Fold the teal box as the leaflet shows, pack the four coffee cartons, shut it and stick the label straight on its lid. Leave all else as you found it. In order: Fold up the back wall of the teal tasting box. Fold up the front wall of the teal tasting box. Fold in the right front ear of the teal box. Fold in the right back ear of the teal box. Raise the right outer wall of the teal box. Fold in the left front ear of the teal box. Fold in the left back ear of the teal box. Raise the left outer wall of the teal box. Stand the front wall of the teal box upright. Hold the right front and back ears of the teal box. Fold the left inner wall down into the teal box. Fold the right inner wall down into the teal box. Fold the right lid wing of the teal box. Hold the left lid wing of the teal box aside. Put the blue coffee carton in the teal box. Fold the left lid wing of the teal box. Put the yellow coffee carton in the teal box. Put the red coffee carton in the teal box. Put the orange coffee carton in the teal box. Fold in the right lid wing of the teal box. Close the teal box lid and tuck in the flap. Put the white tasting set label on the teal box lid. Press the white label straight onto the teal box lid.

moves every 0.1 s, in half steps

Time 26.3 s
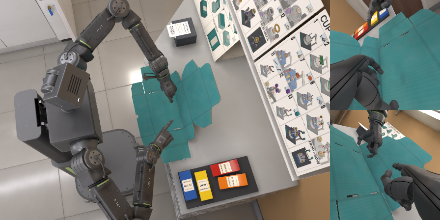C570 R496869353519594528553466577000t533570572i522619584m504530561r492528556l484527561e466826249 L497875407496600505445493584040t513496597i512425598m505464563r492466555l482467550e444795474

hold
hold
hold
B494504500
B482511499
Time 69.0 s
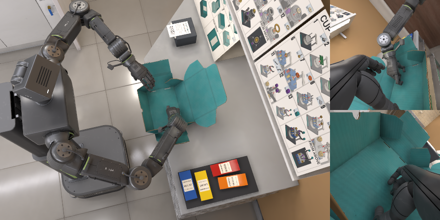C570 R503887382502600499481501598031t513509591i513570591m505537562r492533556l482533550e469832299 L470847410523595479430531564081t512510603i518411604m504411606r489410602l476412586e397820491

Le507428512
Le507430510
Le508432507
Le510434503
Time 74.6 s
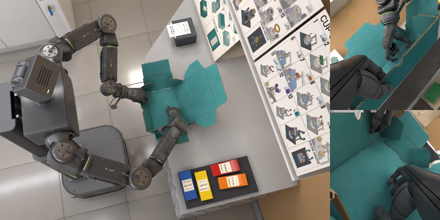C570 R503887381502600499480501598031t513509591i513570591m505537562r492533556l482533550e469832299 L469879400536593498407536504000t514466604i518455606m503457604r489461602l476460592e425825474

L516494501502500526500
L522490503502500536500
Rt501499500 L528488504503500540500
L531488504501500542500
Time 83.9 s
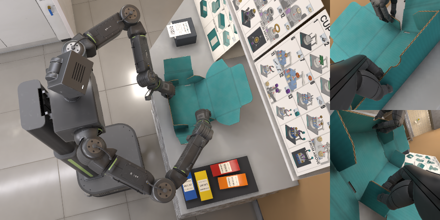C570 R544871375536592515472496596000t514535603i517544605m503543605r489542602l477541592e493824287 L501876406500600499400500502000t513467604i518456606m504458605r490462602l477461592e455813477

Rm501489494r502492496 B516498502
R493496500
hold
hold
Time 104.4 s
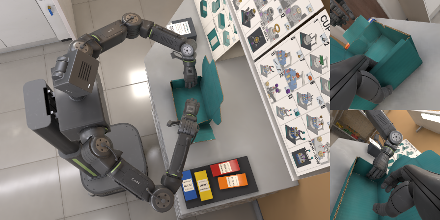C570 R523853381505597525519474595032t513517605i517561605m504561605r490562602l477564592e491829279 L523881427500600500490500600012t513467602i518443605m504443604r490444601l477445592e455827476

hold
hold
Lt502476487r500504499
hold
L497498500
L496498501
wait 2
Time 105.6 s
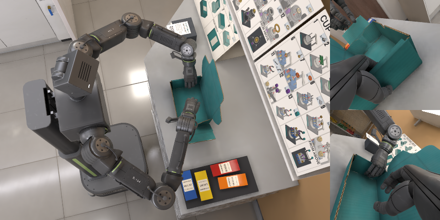C570 R523855383506597523526476593026t513520605i517559605m504559605r490559602l476562592e492830282 L523881428500600500490500600011t513467602i518443605m504444604r489445601l477445592e455827476

R503534558492544503500t500506500i500496500m500495500r500495500l500496500
R503534558491546502500t500505500i500496500m500495500r500495500l500495500
R502538556491544502500t499505500i500496500m500495500r500495500l500494500
R500556550496532501500t499505500i500496500m500495500r500495500l501494500
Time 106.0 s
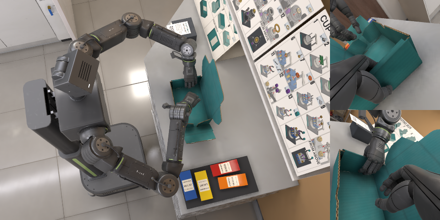C570 R524861393509598516550482584014t513526605i517554605m504553605r490553602l476556592e495837294 L523881428500600500490500600011t513467602i518443605m504444604r489445601l477445592e455827476

R498578544t500505500i500496500m500495500r500495500l501494500
R498590537t500506500i500495500m500495500r500495500l500494500
R497590532t500506500i500495500m500494500r500495500l500494500
R496574521t500506500i500495500m500494500r500495500l500494499 Lt502477489r501505498
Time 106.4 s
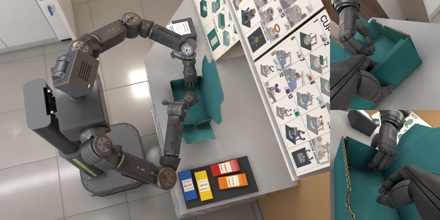C570 R525877401510598514557483581001t513534605i517548605m504545606r490546602l477547592e493845301 L523881428500600500490500600011t513467602i518443605m504444604r489445601l477445592e455827476

R497556510i500495500r500495500
R497542502i500495500
R499536498t500506498i500498499m500498499l500499500e496508501 L497498500497500500500
R499524498t501514494i500494497m500496497 L497498500493500498500
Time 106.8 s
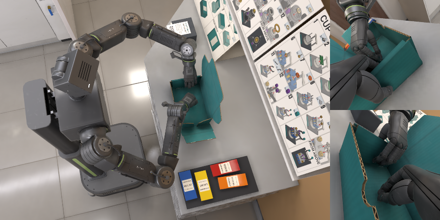C570 R524884402510598515556482581000t513537605i518545606m504543606r490542602l477544591e490848303 L523881428500600500490500600011t513468603i518445605m504445604r490446601l477445592e455827476

Rt503522490i499490495m500493497 L498496501486500498500t503473486i499521492m500510497r500503499l500502500
R500514500t506536476i498480489m501489494 L498496501482500496500
Rt506534477 L500496503480500497500
Rt506530478 Lt503472485i501521491l500501500
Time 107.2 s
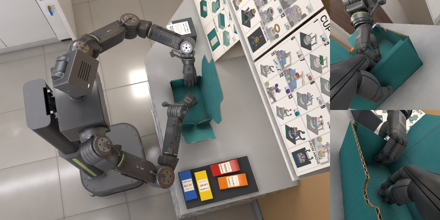C570 R525885402510598515556482581000t511554597i518542604m503536602r490542602l477544591e491848303 L523881428501599490491510599010t513467603i516445605m503446605r490446601l477447592e453830477

Rt506520485i498483491m502495497 L500496500493500498500
Lt503473487m501510496
Rt506511492i498486493
hold
Rt506512491
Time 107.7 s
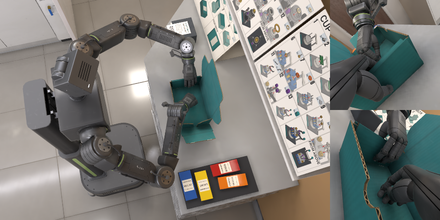C570 R524885402510598515556482580000t511557595i518539602m504534601r490542602l477544591e491848303 L523881428502599488491512599009t514467603i519445605m504446605r490446601l476447592e452830477

Rt505510493i498489494m500499500
Rt503503499i500493496m500501501
Rt502496504i500497498m500503502
Rt500487508i500504502m500505503
Rt499484509i500508503m500506504
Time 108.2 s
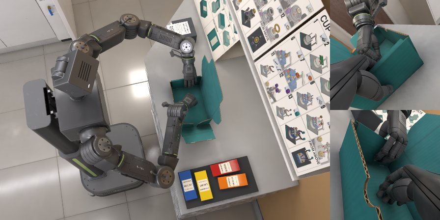C570 R525885402510598515556482581000t513556597i519537601m504535601r490542602l477544591e491848303 L523881428502599488491512599009t514467603i519445605m504446605r490446601l476447592e452830477

Ri500506502
Rt498483507i501506502 L498496497
Ri501505501
hold
Rt498484505m499506503
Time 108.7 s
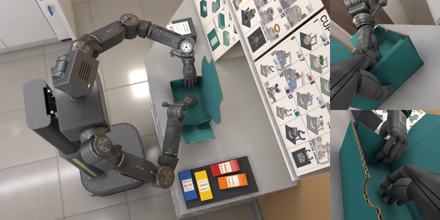C570 R525885402510598515556482581000t512553599i519541602m504535601r490542602l477544591e491848303 L523881428502599488491512599009t514467603i519445605m504446605r490446601l476447592e452830477

R498506497i501504500
Ri502504500
Rt498487505i502502500
R498490497t497488505 L499496498
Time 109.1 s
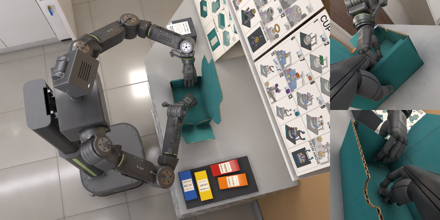C570 R524885402510598515556482581000t512550600i520542601m504535601r490542602l477544591e491848303 L523881428502599488491512599009t514467603i519445605m504446605r490446601l476447592e452830477

R498460497i501502501m498506503
R492426503503498498500
R480404513510498493500
R465398526516500488500m499505502
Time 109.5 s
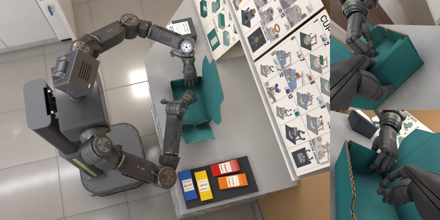C570 R523873403513598518555478580000t512548601i521542601m503537602r490542602l477544591e492846302 L523880428502599488491512599009t514467603i520445605m504446605r490446601l476447592e452830477

R455394536522500486500
R451414551520500487500m500504502
R451450569513500490500
R456490578506500495500e501516574 Lt502474486m500510495l501501500
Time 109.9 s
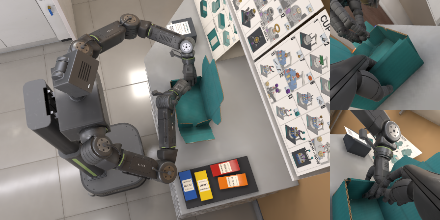C570 R515860413519594527554466577000t513548601i521542601m503538602r490542602l477544591e493847308 L523880428502599488491512599009t514467603i520445605m504446605r490446601l476447592e452830477

R465518574
R477524552t496491502i501502501
R486516528t496491503 Ll501502499
hold
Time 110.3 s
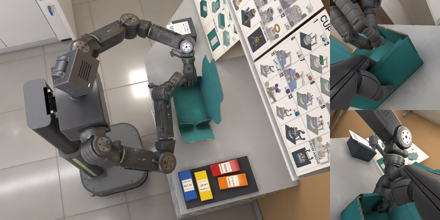C570 R511863422520594528554466577000t513548601i521543602m503538602r490542602l477544591e492849318 L523881428502599488491512599008t514467603i520445605m504446605r490446601l477448591e452830477

hold
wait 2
Ri501501501
hold
R500498497
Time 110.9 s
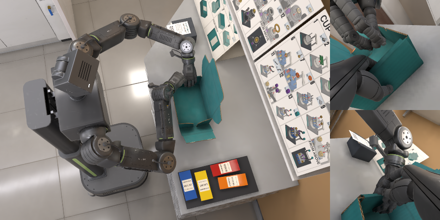C570 R511863422520594528554466577000t513548601i522543602m503538602r490542602l477544591e492849318 L523881428502599488491512599008t514467603i520445605m504446605r490447601l477448591e452830477

hold
hold
hold
R502512499
R504524499 L499498498500500500500
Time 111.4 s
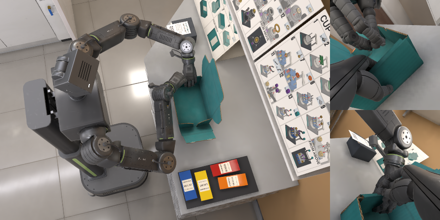C570 R512864422520594528554466577000t513548601i522543602m503538602r490542602l477544591e492849318 L523881428502599488491512599008t514467603i520445605m504446605r490447601l477448591e452830477

R504528499 L498498497506500501500
R502526499 L498498497512500503500
R499524498 L499498496517500502500
R498526497 L499496496520500503500
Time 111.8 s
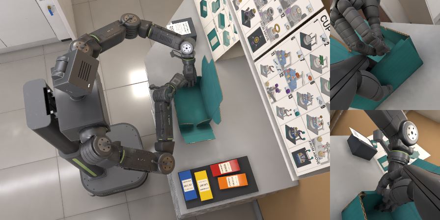C570 R513867422520594529553465577000t513548601i522543602m503538602r490540602l477544591e491851318 L523881428501600494490506599008t514467603i519446605m504446605r490447601l478448591e454829476

R499528498
hold
Li497521490l499500500
hold
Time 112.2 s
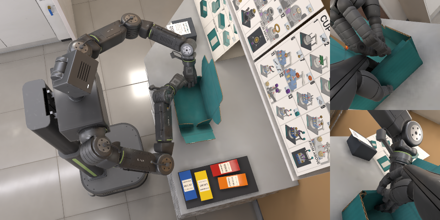C570 R513867422520593530553464576000t513548601i522544602m503538602r490539601l477544591e490851317 L523881428500600500490500600008t514467603i519446605m504447604r490447600l478449591e455828476

hold
hold
Lt502480490i503516494m500507497
Lt501493497i501505498m500502499r500501500
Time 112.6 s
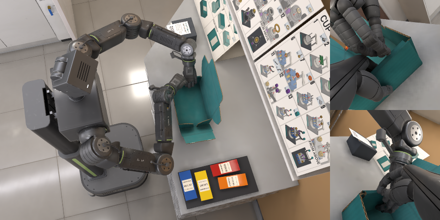C570 R513867422520593530553464576000t513548601i522544602m503538602r490538601l477544591e490851317 L523881428500600499491501600009t513468603i515446604m504447604r490447600l477449591e455828476

Lt500501500i499500500m500499500r500499500
Li499499500m500499500r500498500l500498500
Ri500500501 Lt500501500i499499500m500499500r500498500l500497500
Li499499500m500499500r500498500l500497500
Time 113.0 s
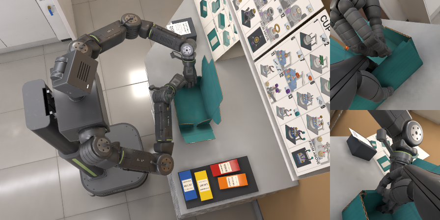C570 R512867422520593530553464576000t513548601i522544602m503538602r490538601l477544591e490851317 L523880427500600499490501600015t513470604i514443605m504443605r490445601l477446591e455828476

L500500500
L499506498502498499500t499500499i499501499
L499510498m501501499
L499516498500496500500m501502499
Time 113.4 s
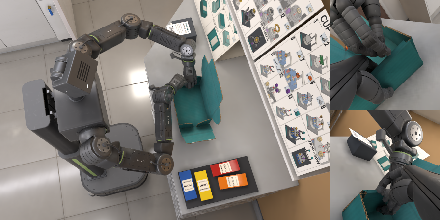C570 R512867422520593530553464576000t513548601i522545602m503538602r490538601l477544591e490851317 L523881427500600499490501599016t513471603i513443604m503443605r490444601l477445591e455828476

L499518498500496500500m500503500r500502500
Lt500503501i502498501m500499501r500499502l500498501
Lt501498500i504498501m500499500r500501502
Lt502493498i503501500m500501499r500501501
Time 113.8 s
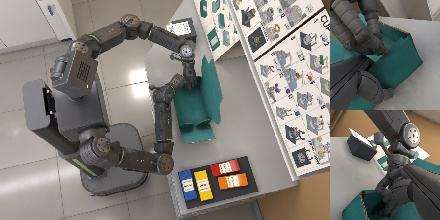C570 R512867422520593530553464576000t513548601i522544601m503538602r490539601l477544591e490851317 L523883427500600499488501599019t512473604i515441605m504442605r489443602l476444592e454829476

L498502501t501492498i502503500
Lt501494499m500502500r500502499l500501500
Rt496492502 Lt500496499m500502500r500502499
Lt500497499i500501500
R500524500 Lt501496499
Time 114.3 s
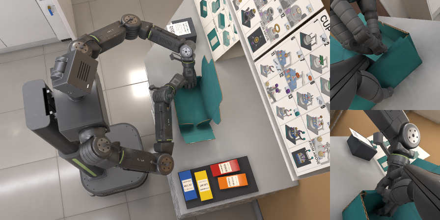C570 R513867422520593530553464577000t513547601i522544601m503538602r490540601l477544591e490851317 L523883427500600499488501599015t512471603i517443605m503444605r489445602l476444592e454829476

R500518500t496492503 Lt502484494i500507498m500504499r500502500
R500510500 Lt504472486i500514495m500508497r500504499l501501500
R500502500 Lt505469482i500516494m500509497r501505499
R499496498 Lt505469482i499516494m500510496r501505498
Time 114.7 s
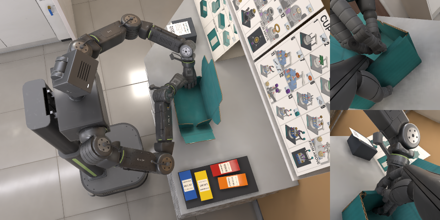C570 R513867422520594529554465577000t513547601i521543601m503538602r490541602l477544591e491851318 L523884428500600499488501599008t513467602i518446604m503446604r489446602l477445592e454829476

Rt495492503 Lr501505498l500501500
Ri501502501r500501500 Lt504473484i499516495m501509497l500502500
Li500516494m501509497
Lt505473484r500504499
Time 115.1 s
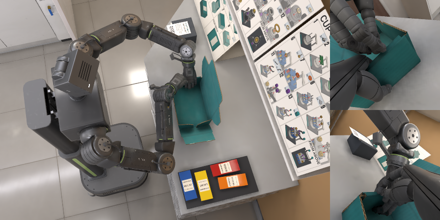C570 R513867422520594528554466577000t513547602i522544602m503538601r490542602l477544591e491851318 L523884427500600499488501599005t512465602i516447604m504447604r490447601l477447592e454829476

R497498500
hold
hold
hold
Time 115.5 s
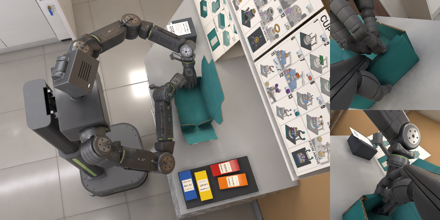C570 R513867422520594528554466577000t513547602i522544602m503538601r490542602l477544591e491851318 L523883427500600499488501599005t513464602i516447604m503447604r490448601l477447592e454829476

hold
L499500498
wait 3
R501498492
R505500486
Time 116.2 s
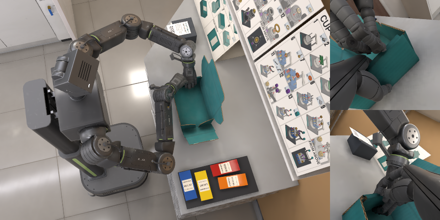C570 R513867422520594528554466577000t513547602i522544602m503538602r490542602l477544591e491851318 L523884427500600499488501599005t513464602i516447604m503447604r490448601l477447592e454829476

R505506486 Lt503474484r500504499
R504514492
R502520496t495493502r500498500l500499500
R500528497t495494502r500496500l500496500
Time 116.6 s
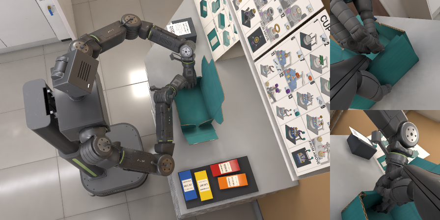C570 R513867421520594529553465577000t513547602i522544602m503538602r490541602l477543592e491851316 L523884427500600499488501599005t512464602i516447604m503447604r489448602l477447592e454829476

hold
Rm500503502
hold
R502526499
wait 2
L499500498508500501500
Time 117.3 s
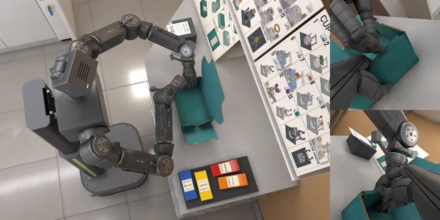C570 R513867421520593530553464577000t513547602i523545602m504538602r490538602l477540591e490851316 L523884427500600499488501599005t512464602i516447604m503447604r489448601l477447592e454829476

L500502497515500504500
L499504496518500504500
L500504497518500504500
L499504498512500503500
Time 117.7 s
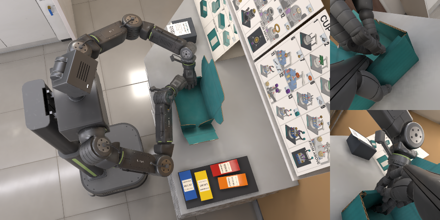C570 R513867421520593530553464577000t513547602i523545602m504538602r490538602l477540591e490851316 L523884427499600508488492599005t512465602i516447604m503448604r489449601l477447592e456828475

hold
L500504500504500502500
hold
hold
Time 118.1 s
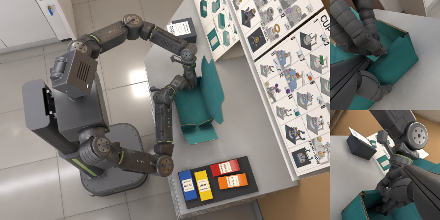C570 R513867421520593530553464577000t513547602i523545602m504538602r490538602l477540591e490851316 L523884427498599511488489599005t512465602i516447604m503448604r489449601l477447592e457827474

Lt503476487i501514495m500507498
Lt502483492i501510496m500505498r500502500
Lt501488495i501508498m500503499r500501500
Lt500491496i500505498
Rt495494502 L498504501t500493497i500504499m501502499
Lt499494498i500503499m501501500
Lt499495499i500502500
Lt499496499
Lr500500501l500501500
R502524499i500498501 Lt500496499
R502514499t495487503i499500500m499508502r499506501l498505501
